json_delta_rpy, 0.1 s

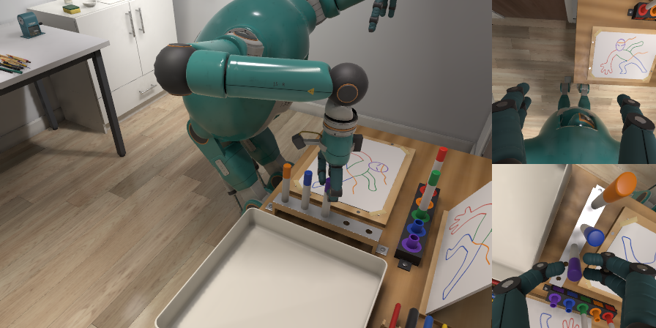R 436 -454 913, 0 0 -100, -47 88 0, 23, tips 0 -21 130, 12 20 131, -12 20 131. L 371 23 1128, 0 0 -100, 0 -100 0, 126, tips 0 75 145, 12 -74 147, -12 -74 147. Base. Camera 594 -1041 1424, -42 68 -60, 86 51 -1

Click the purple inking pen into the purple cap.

{"right": {"position": {"x": 0.2, "y": 0.0, "z": -13.9}}}
